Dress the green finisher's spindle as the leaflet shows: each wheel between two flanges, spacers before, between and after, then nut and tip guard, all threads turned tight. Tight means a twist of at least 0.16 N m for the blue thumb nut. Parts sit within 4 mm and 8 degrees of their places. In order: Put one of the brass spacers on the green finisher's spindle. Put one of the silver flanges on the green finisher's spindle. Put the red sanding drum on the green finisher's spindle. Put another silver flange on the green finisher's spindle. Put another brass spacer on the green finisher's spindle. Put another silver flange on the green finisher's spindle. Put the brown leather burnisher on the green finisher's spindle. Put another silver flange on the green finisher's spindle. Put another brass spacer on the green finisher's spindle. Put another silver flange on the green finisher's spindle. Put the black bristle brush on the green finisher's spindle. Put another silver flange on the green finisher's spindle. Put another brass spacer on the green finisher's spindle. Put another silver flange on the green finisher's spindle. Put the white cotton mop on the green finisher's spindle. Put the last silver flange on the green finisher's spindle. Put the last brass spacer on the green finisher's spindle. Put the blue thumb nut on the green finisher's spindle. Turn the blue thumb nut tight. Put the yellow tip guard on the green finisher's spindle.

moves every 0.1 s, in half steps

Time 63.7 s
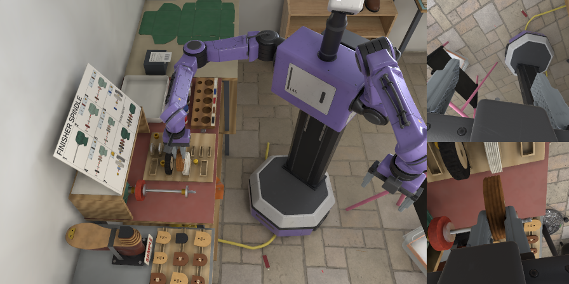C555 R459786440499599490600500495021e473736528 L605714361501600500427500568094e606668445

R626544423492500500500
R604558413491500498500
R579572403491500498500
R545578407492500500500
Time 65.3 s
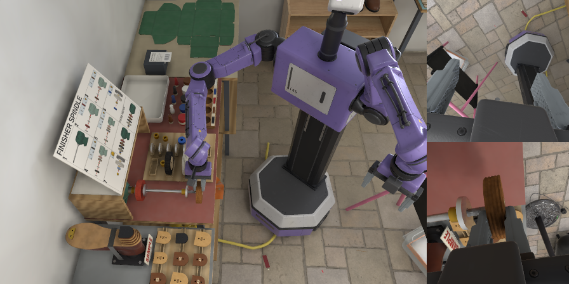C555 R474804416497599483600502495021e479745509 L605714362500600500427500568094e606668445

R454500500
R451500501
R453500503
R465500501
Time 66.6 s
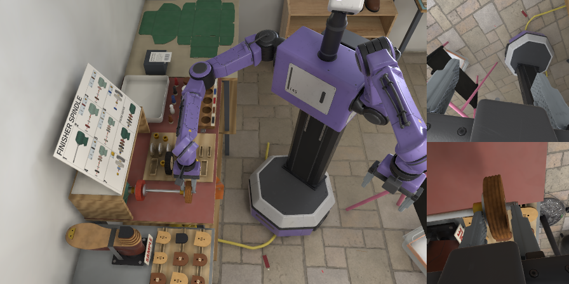C555 R464804416496598483600503495034e479745508 L605714361500600500427500568094e606668445

R501466510500496500500
R498454523502488501500
R493458541505472503500
R487472558507460504500e480484549
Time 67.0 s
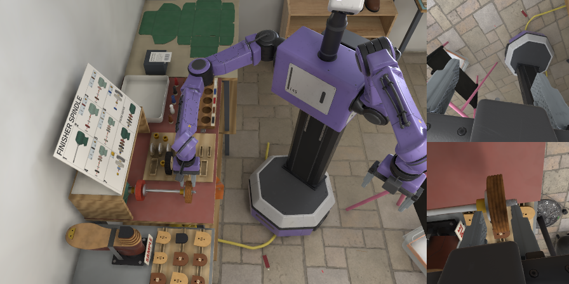C555 R464799419496599483600504500034e478742511 L605714361500600500427500568094e606668445

R483484571508452506500
R478492579508450506521
R477494581508448506500
R478498583509448504500
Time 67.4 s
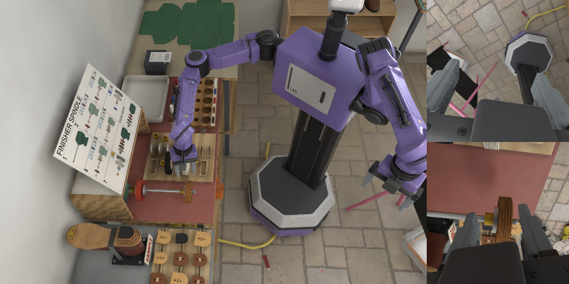C555 R461797430497599486596507527055e474740521 L605714361500600500427500568094e606668445

R478498583509448504500
R478500585509448504500
R476500584510450506500
R478502583508450506500
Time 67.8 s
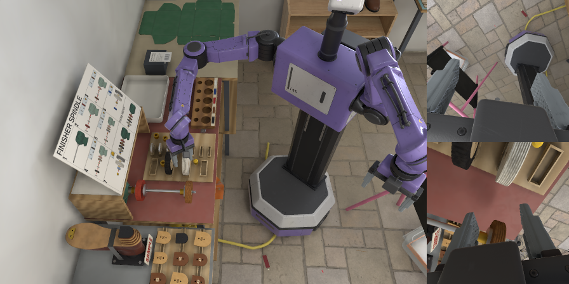C555 R458796444498599490584507553055e472737532 L605714361500600500427500568094e606668445

R477506581510450506500
R478512579508448506500
R478518577510448506500
R479524572509448504500
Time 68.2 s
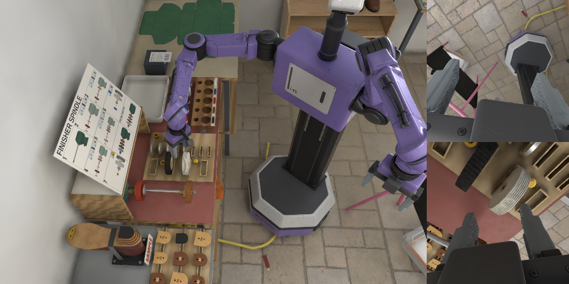C555 R454798456496600494566507575055e472736542 L605714362500600500427500568094e606668445

R480530570509448504500
R481536566510450506500
R482544563508448506500e506512544
R483550559508448506500
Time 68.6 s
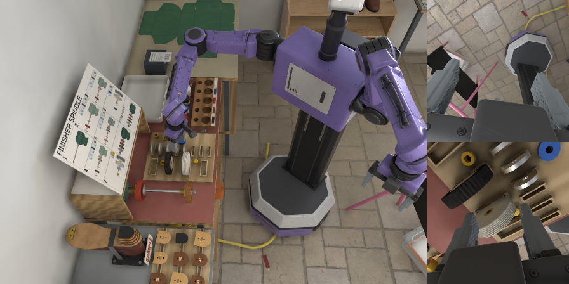C555 R451803467495600497542505590055e473736549 L605714362500600500427500568094e606668445

R485558556508448506500
R483560552508450506500
R487560549507454504500
R488548539507462504500
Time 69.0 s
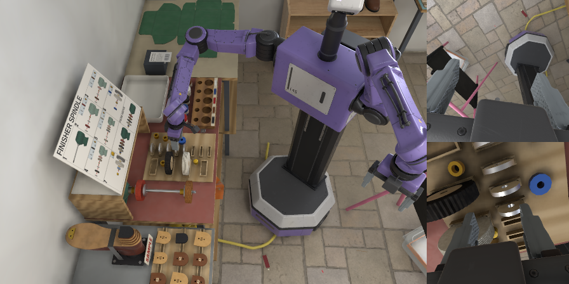C555 R449812475492600500516502599055e474738554 L605714362500600500427500568094e606669445

R494530524
R497514511
hold
hold
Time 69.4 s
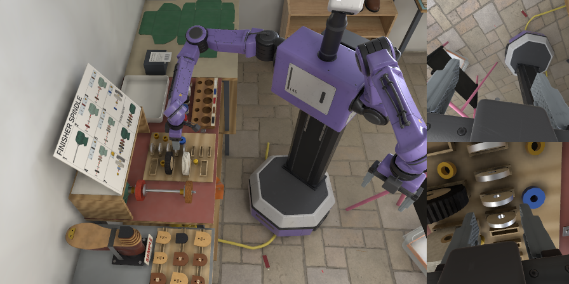C555 R448816478491600501505500600055e474738556 L605714361500600500427500568094e606669445

hold
R500516500
R500534500
R500552500
R500562500
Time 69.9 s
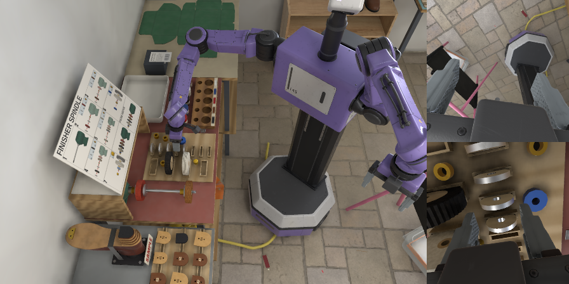C555 R448820478491600501506499600055e474740555 L605714362500600500427500568094e606669445

R500562500
R500556500
R500538500
R500520500498500501500
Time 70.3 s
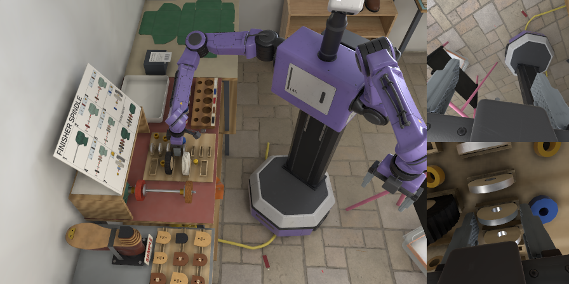C555 R448829478491600501506499600055e474743552 L605714361500600500427500568094e606669445

hold
R502502499498500501481
hold
hold
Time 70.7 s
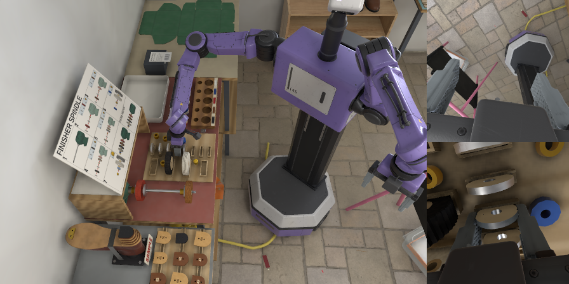C555 R448830478491600500506500600047e474743553 L605714362500600500427500568094e606669445

hold
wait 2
R500474500
R500446500
R501408496496500499500e504474528
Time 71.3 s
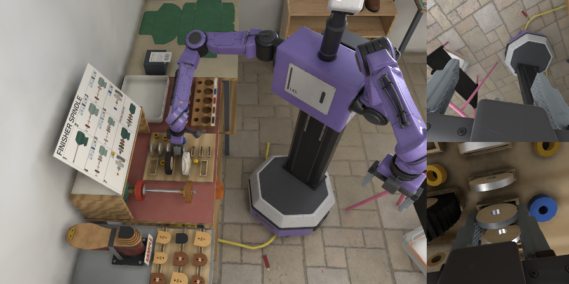C555 R448826478491600500506500600047e474742553 L605714361501600500427500568094e606669445

R507382490494500500500e504468530
R524374466489500499500e503472518
R542382443487500499500
R561412414487500499500
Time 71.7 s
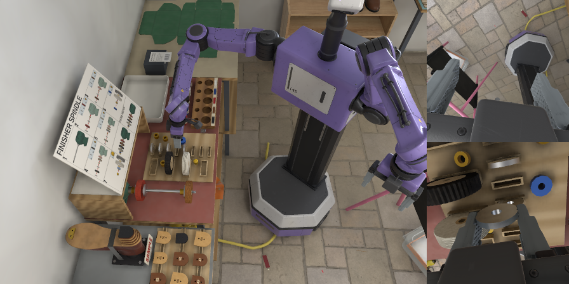C555 R452807473491599494506506600047e474737557 L605714362500600500427500568094e606668445

R576442394488498501500
R585466381488498501500
R590480375488498501500
R592488375487500499500
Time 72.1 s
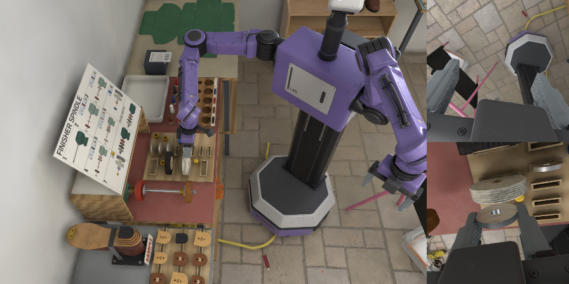C555 R464801454490599488505512599047e472736546 L605714361501600500427500568094e606668445

R592492375487500499500e500512396
R587498372487500499500e507516390
R579508368488500501500e514524388
R562528366486500502500
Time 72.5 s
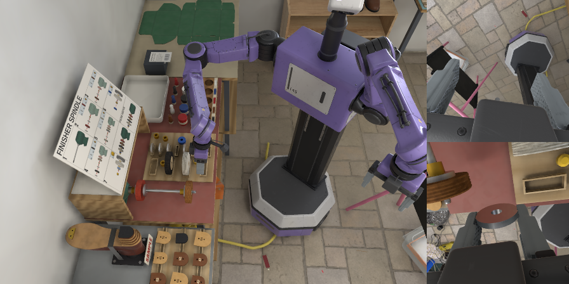C555 R476801437490598483505517598047e473737529 L605714362501600500427501568094e606669445

R544546369485500500500
R522560384485500500500
R505560407
R498546440492500500500
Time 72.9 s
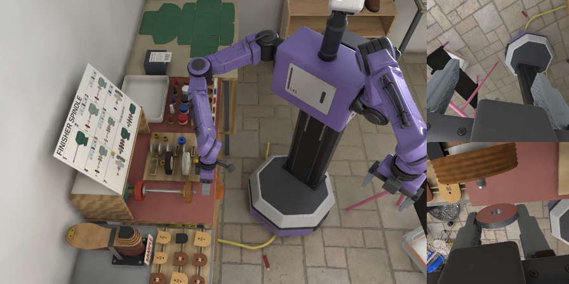C555 R481810416490597477505524597047e477743513 L605715361500600500427500568094e606668445

R496526470
hold
hold
hold
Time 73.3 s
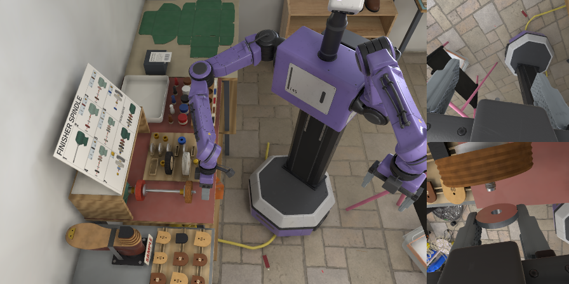C555 R481812414490596475505526596047e479745510 L605714362500600500427500568094e606668445

hold
R479500500500500508500
R461502501499500513500
R451500501499500513500
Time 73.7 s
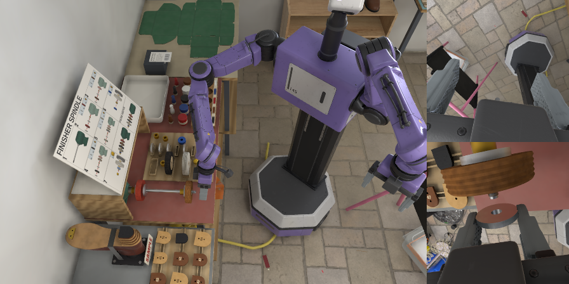C555 R477812414487596475504526596047e479745510 L605714361500600500427500568094e606668445

R453502503500500508500
R453500503
R451502503
R447500502501500502500
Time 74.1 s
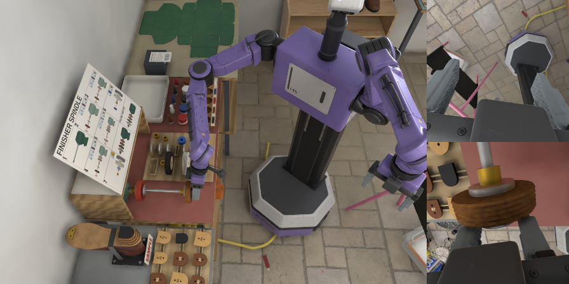C555 R471812414484596475503526597047e479745510 L605714362500600500427500568094e606668445

R449500502
R461500503
hold
hold
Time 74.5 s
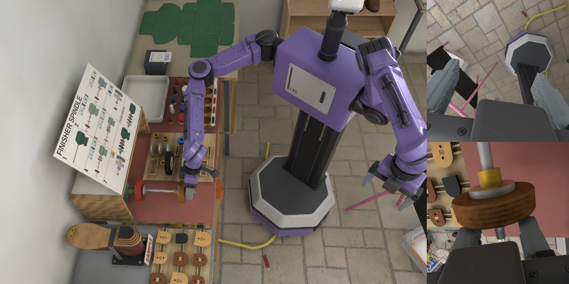C555 R464812415484595475503526597047e478744511 L605714362500600500427500568094e606668445

hold
R498502501
hold
R485500500499500496500
R461500501499500490500
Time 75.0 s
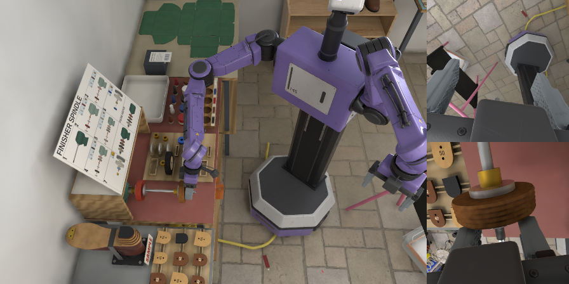C555 R464812415484595475503526597047e478744511 L605714362500600500427500568094e606668445

R428498503499500488500
R400500505499500490500
R383500506
R381500506
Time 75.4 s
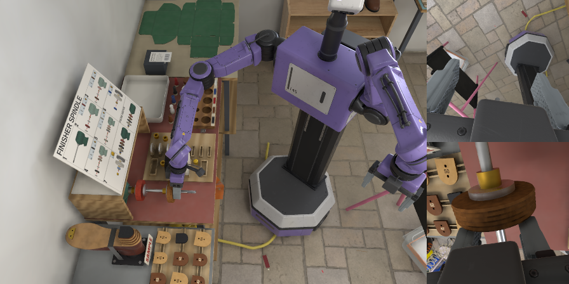C555 R451812415490596475505526596047e480745508 L605714362500600500427500568094e606668445

R397500504
R422500503
R449500502
hold
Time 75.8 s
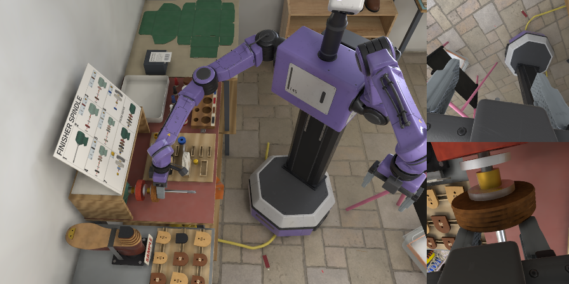C555 R438812416490596475505526596047e483746502 L605714361500600500427500568094e606668445

hold
hold
R498500501
hold
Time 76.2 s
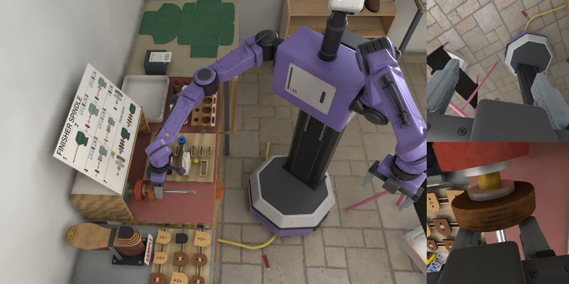C555 R435812416490596474505526596047e483746501 L605714362500600500427500568094e606668445

R498500501500500500510
hold
hold
hold
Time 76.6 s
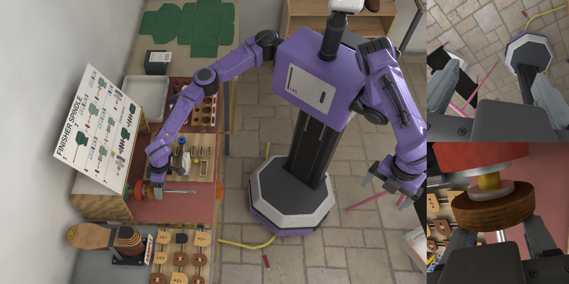C555 R435812416490596474505526596057e484746501 L605714361500600500427500568094e606668445

R502496501
R510474506
R515450517501500498500
R513422540506500492500
